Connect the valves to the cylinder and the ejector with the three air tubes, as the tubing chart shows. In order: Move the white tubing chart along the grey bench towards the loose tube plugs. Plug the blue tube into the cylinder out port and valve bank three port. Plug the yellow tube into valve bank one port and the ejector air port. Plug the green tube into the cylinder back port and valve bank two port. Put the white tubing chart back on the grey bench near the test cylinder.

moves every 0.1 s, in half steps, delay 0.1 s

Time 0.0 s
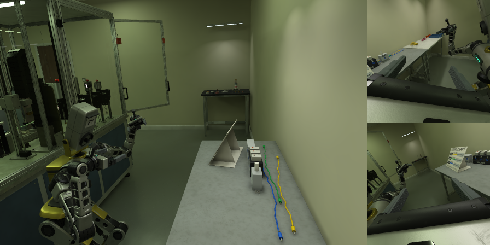C516 R408608523546507588588512453110e377676470 L411613641523507403408534481110e371676692

hold
E507510
E524533
E543558
E552571
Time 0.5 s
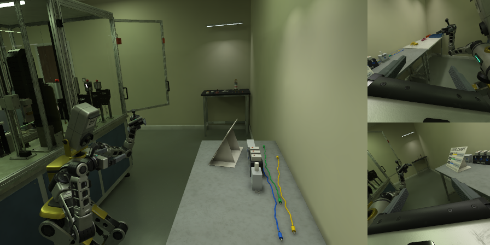C516 R408608523546507588588512453110e377676470 L411613641523507403408534481110e371676692

E544560
hold
hold
hold
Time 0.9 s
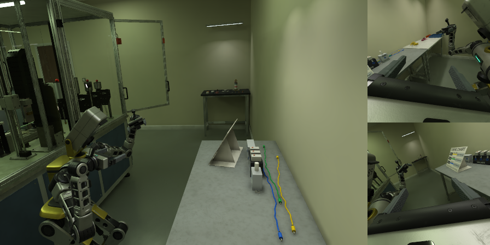C516 R408608523546507588588512453110e377676470 L411613641523507403408534481110e371676692

hold
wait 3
R500498500 L500498500
R500490500e500490500 L500490500e500490500
R500478500e500478500 L500476500e500476500
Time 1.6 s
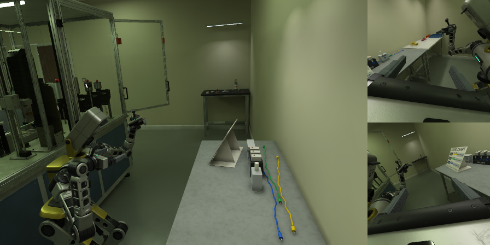C516 R408608523546507588588512453110e378676470 L411612641523507403408534481110e371675692

R500466500e500466500 L500466500e500466500
R500456500e502456498 L500456500e500458502
R500450500e504450496 L500450500e502450504
R500454500e502454498 L500454500e500454502
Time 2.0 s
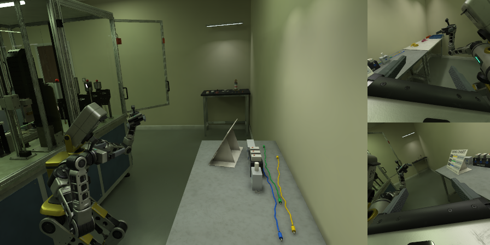C516 R408599523546507588588512453110e378666470 L411603641523507403408534481110e371666693

R500458500e500460500 L500460500e500460500
R500460500e500460500 L500460500e500462498
R500458500e500460500 L500458500e500460500
R500460500e498462500 L500460500e500460500
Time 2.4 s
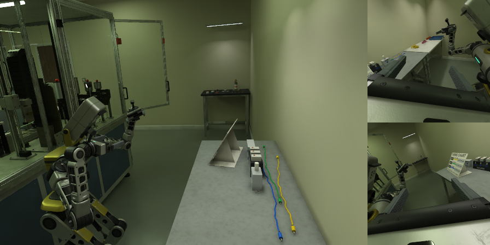C516 R408589523546507588588512453110e378657470 L411594641523507403408534481110e371657693

R500460500e498460500 L500460500e500460500
R500460500e500460500 L500460500e500460500
R500460498e500460500 L500460500e500462500
R500462500e500462500 L500460500e500462500
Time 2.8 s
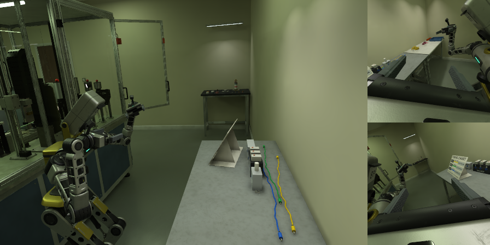C516 R408581523546507588588512453110e378649470 L411585641523507403408534481110e371648693

R500460500e500460500 L500460500e500460500
R500460500e500460500 L500462500e498462500
R500460500e500460500 L500462500e500460500
R500462500e500462500 L500462500e500462500
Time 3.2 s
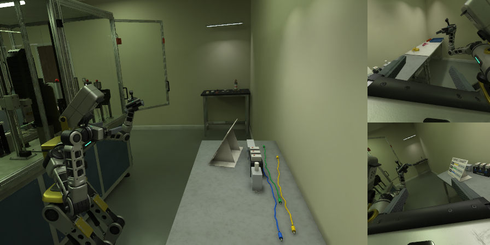C516 R408572523546507588588512453110e378640470 L411577641523507403408534481110e371640693

R500462500e500462500 L500462500e500462500
R500464500e500464502 L500462500e500462500
R500468500e498468502 L500468500e500468496
R500478500e494478504 L500478500e498478494
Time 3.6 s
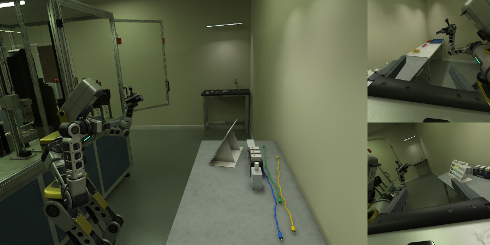C516 R408565523546507588588512453110e378632470 L411569641523507403408534481110e371632693

R500490500 L500490500
hold
hold
hold
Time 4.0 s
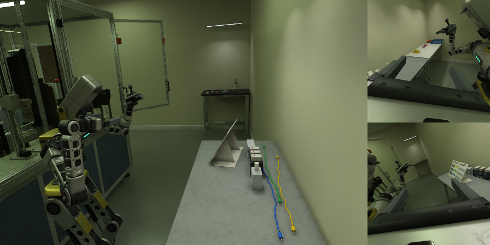C516 R408563523546507588588512453110e377631470 L411568641523507403408534481110e371631692

hold
R506508496496506504460 L506490498502494504460
R511520491493512509460 L512482497505486510460
R515530487489520513460 L518472495505478516460
R521536483485524517466 L522464492507474518466
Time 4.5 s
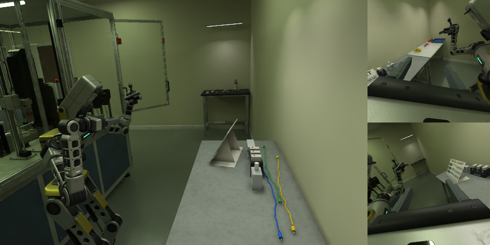C516 R409566522551512585584514448067e375631468 L413565641529510405408530475058e369625696

R523540480483526519500 L524460492509470519500
R521542479483528519500 L524462494509470519500
R517536483485524517500 L520468497507474518500
R515528485487520513500 L516474497505478514500
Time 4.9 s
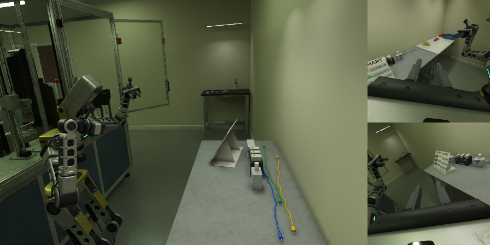C516 R414575518564529571570517431036e369628462 L418557639546522414411519458036e361607703

R515526487489518511500 L514480499503480514500
R515530485489520513500e489488489 L516482499505478516500
R519538481485524517500 L520482497507474518500
R521540479483526519500 L522486494507470520500
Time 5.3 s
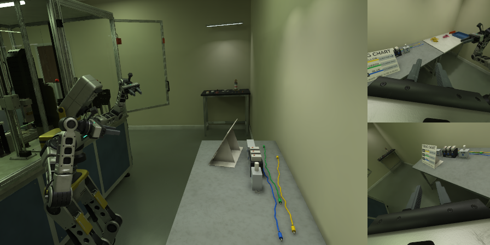C516 R417581515570542558557517420036e366625459 L421553639556531423417511445036e366599702

R518540477483528519500 L520494497509470519500
R516542477483528519500e476464478 L520512497509470519500
R518542477483528519500e476458478 L524534494508470522500
R516540477483528519500e489462485 L524560494508470522500
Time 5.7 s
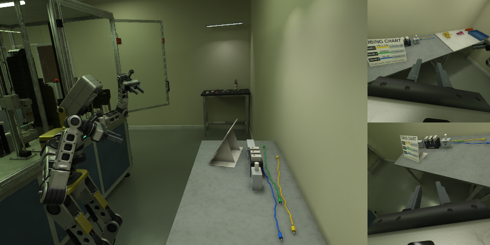C516 R421590510572558537537513408036e361617454 L426554638566545439431504428036e373594698

R517540479483526519500e493458488 L522584496510470521500
R517540479483526519500e499462492 L520596499509470519500
R515538479485526517500e508468499 L518598497509470519500
R511530483487520515500e512480501 L518600497510470521500
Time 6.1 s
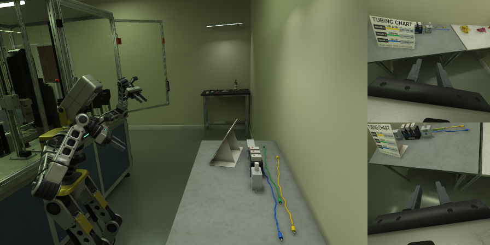C516 R425599505568572515517505402036e361610453 L431572637569558458448500414036e371596700

R507520487491514511500e510482503 L518600497510470521500
R504510494494508504500e502486500 L516596497510470521500
R502504498498504502500e498488498 L514592497507472520500
L510574497505478516500
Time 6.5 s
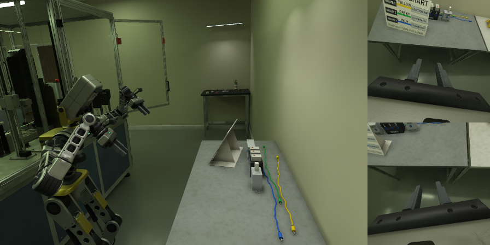C516 R426603503564576504507500400036e362607453 L434593636566571478469499405036e373599699

L506552500505484512500
L504528500504492506500
L502512498502496504500
hold
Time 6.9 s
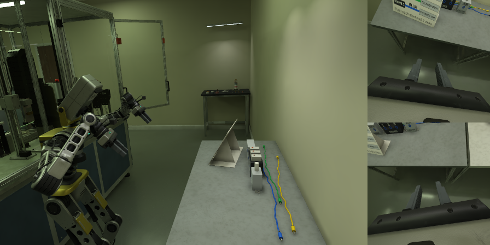C516 R426603503564577505507500400036e362606453 L436603636563576486479500402036e375600698

L500500500
hold
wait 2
B503500501
B510500504
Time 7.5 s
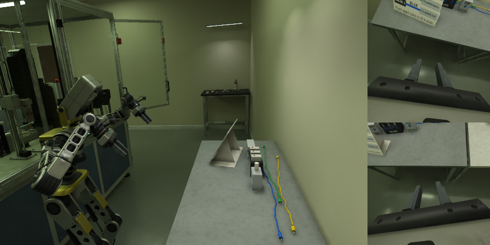C516 R426603503564577505507500400036e363606453 L436603636563577487479500402036e375600698

B520500507
B531500510
B540501513
B547501516
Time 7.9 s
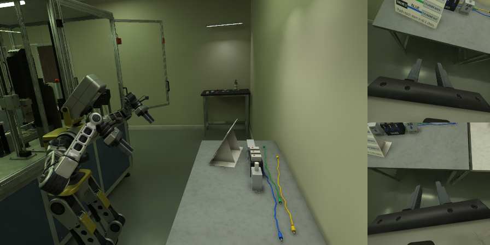C516 R438603505564577506509500400036e378606453 L444603638563577488482500402036e384600698

R502502500 B554501519
B560501521
B564501522
R502500502 L502502502 B567501523
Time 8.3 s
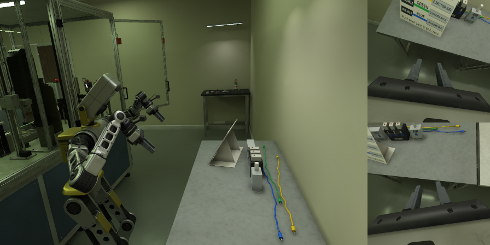C516 R466603510563577510515500401036e410607455 L464603644564577492487500401036e401600701

B569501524
B570502524
B569502524
B567502523
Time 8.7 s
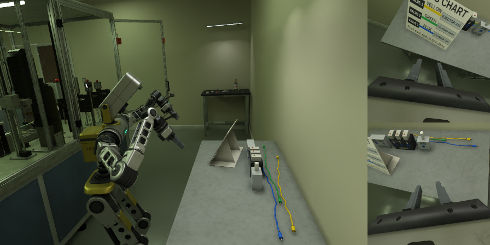C516 R500603519563577514522500402036e449607461 L489603653564577496494500400036e422600705

B563501522
B559501520
B553501518
B545501515
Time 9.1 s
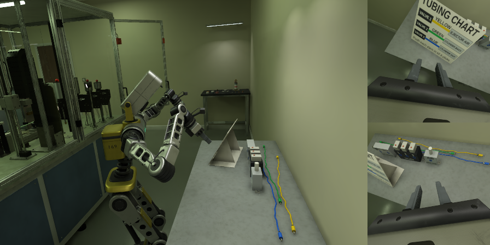C516 R530603530561577518528500404036e481607468 L510603662564577501501500400036e440600710

B537500513
R496498497 B528500510
L498498498 B519500507
B509500503
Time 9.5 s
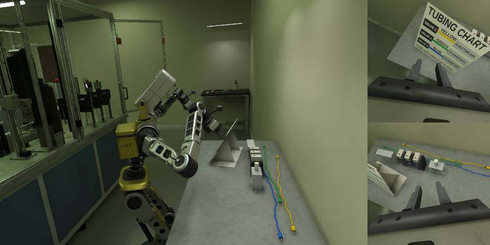C516 R546603536561577520532500405036e497606472 L522603668564577503504500400036e448600712

hold
hold
R501510518506494499514
R503522539512488500500
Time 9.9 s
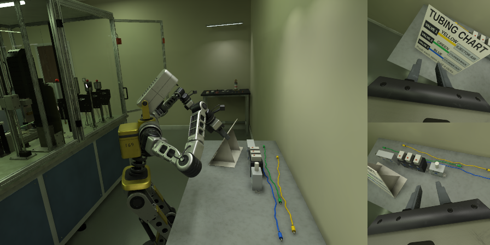C516 R547603537561576521532501405037e497607472 L523603668564577503505500400036e449600712

R503532558518482499500
R503538570524478500500
R502542578527476499500
R501544582527476499500
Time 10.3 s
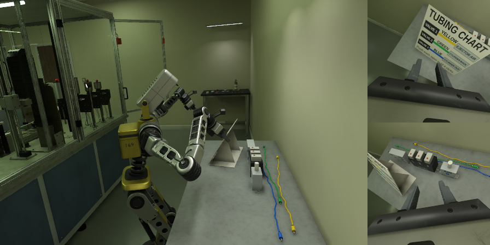C516 R548610550556572540545514412050e497614473 L523603668564577503505500400036e449600712

R501544582529474499500
R503542580529474499500
R503542580529476499500
R501542580527476499500
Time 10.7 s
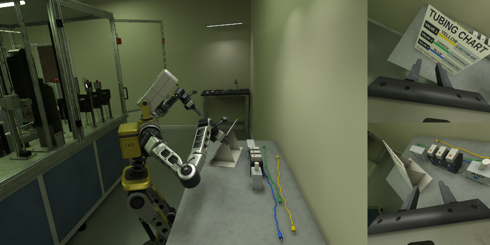C516 R549619567547561564560530426050e497624477 L523603668564577503505500400036e449600712

R500542577527474499500
R500542577529474499500
R500542577529476499500
R500540577527476499500
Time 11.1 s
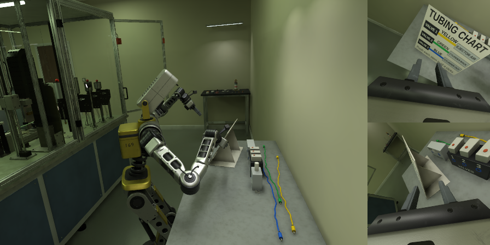C516 R549629584534546582572543446050e497637484 L523603668564577503505500400036e449600712

R499540571527476499500
R501540561522478500500
R501540537514488501500
R499536516
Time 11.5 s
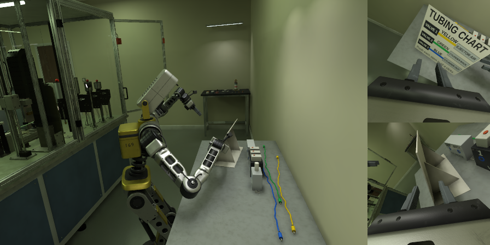C516 R549637598519530593580551467050e497646494 L523603668564577503505500400036e449600712

R497524504
R500510500
hold
hold
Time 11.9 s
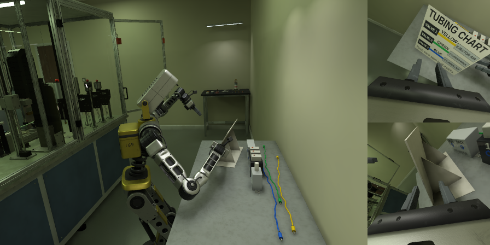C516 R549642599519529594580551468050e496647494 L523603668564577503505500400036e449600712

hold
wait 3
R502500500
hold
hold
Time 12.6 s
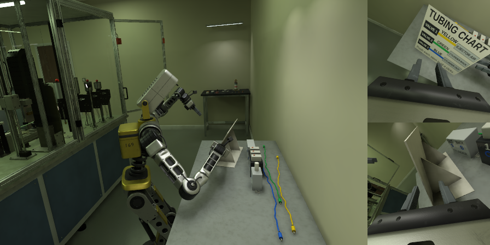C516 R549641599519529594580551468050e496647494 L523603668564577503505500400036e449600712

hold
R501502518
R503504539
R505504552
R505504552
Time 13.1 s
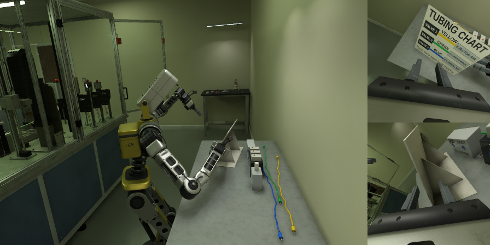C516 R549642605519529594580551468050e499649499 L523603668564577503505500400036e449600712

R504504545
R503504537
R502502523
hold
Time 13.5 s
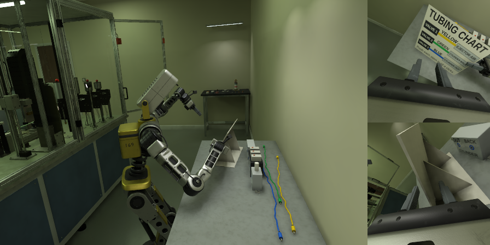C516 R550643614519529594580551468050e502650506 L523603668564577503505500400036e449600712

hold
hold
R500500500500500500460
R500500500500500500460
R500500500500500500460
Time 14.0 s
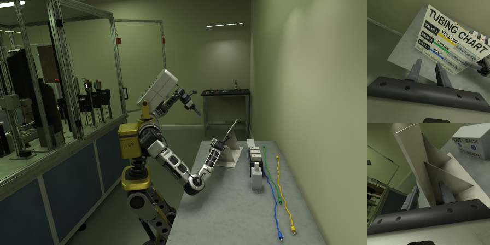C516 R550643614519529594580551468035e502650506 L523603668564577503505500400036e449600712

R500500500500500500480
hold
hold
hold
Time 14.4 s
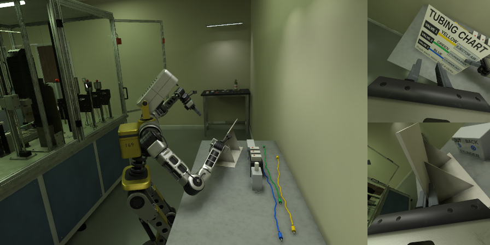C516 R550643614519530593580550467003e502650506 L523603668564577503505500400036e449600712

hold
R491486496
R481470490
R477460481502496500500
R479460470505494497500
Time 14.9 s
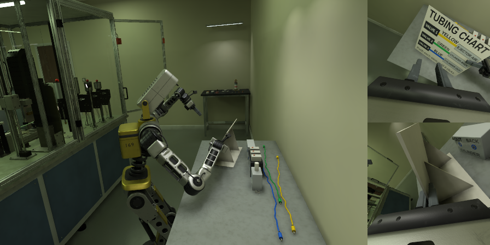C516 R548639613519531593579551467003e502648504 L523603668564577503505500400036e449600712

R481472448505488497500
R484484424502484498500
R484488410502480498500
R482490403502480498500
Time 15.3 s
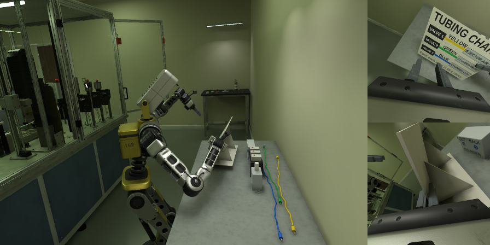C516 R544634600509531595583551476003e498644492 L523603668564577503505500400036e449600712

R482490401502480498500
R484492401502480498500
R485492408502480498500
R486492414502482500500
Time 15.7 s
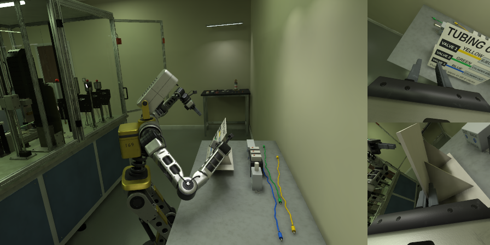C516 R540633579493531595586551490003e491640481 L523603668564577503505500400036e449600712

R488492433504486501500
R492496454504490499500
R496498477
R500498492
